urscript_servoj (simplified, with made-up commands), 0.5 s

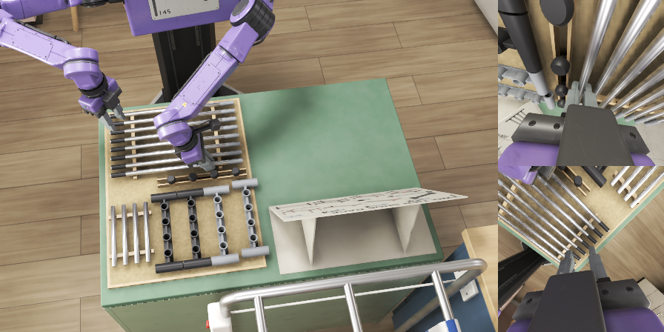R joints 128 70 65 121 -45 -97 32, 446 -247 175, 14 15 -98, 73 -69 0, 30. L joints 105 -15 51 57 -38 -98 -2, 549 -26 31, 12 38 -92, -99 10 -9, 11. Torso joints 675. Base. Camera 1274 -91 1357, -46 12 -88, 23 97 1
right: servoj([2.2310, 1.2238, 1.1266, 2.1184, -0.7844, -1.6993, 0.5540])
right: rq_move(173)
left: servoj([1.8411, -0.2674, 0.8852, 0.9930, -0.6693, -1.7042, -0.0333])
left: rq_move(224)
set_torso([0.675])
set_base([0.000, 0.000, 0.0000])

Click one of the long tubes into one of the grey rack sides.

right: servoj([2.2340, 1.2232, 1.1278, 2.1175, -0.7805, -1.7027, 0.5556])
left: servoj([1.9911, -0.1679, 0.9681, 1.0557, -0.7155, -1.5962, 0.0466])
left: rq_move(255)
set_torso([0.673])
set_base([0.000, 0.000, -0.0004])
